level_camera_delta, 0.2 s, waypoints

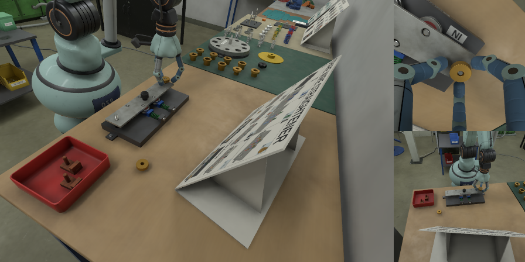R -68 358 633, 0 100 0, 38 0 92, 37, tips 0 -26 147, 23 13 147, -23 13 146. Base. Camera 423, 8 68 73, 99 -12 0

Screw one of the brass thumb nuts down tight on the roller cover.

R500499500500398500501t500501500i500500500m500500500 B500500500
